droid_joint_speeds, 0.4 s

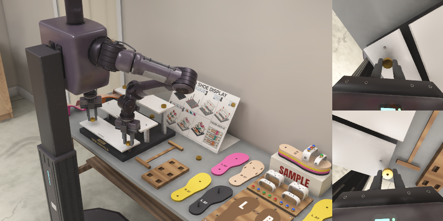R joints 67 43 -124 131 -60 -45 -35, 182 -154 98, 0 0 -100, 43 -90 0, 27. L joints 66 45 -123 131 -60 -45 46, 185 158 98, 0 0 -100, 84 -54 0, 25. Torso joints 878. Base. Camera -744 -1402 1106, 60 64 -48, 73 -68 1

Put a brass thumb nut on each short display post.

[0.02, -0.03, 0.01, 0.01, -0.03, 0.02, -0.02, 1.00, 0.00, 0.01, 0.01, 0.01, -0.02, 0.01, 0.05, 1.00, 0.000, 0.000, 0.000, 0.000]
